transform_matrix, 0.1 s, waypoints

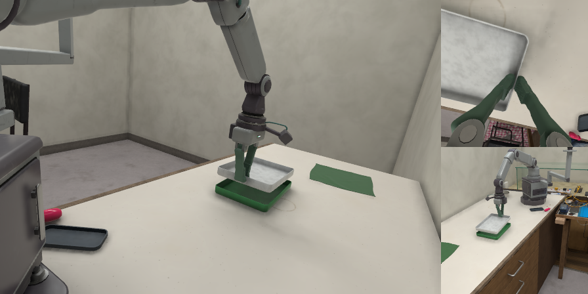R 411 326 74, -1 0 -100, -70 -71 0, 2. Camera 194 -232 315, 25 92 -28, 97 -23 13
matrix: 0.710 -0.704 -0.008 0.411 -0.704 -0.710 0.001 0.326 -0.006 0.004 -1.000 0.074; gripper: 0.002

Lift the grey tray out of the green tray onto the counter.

matrix: 0.718 -0.696 -0.003 0.411 -0.696 -0.718 -0.001 0.326 -0.002 0.003 -1.000 0.093; gripper: 0.000
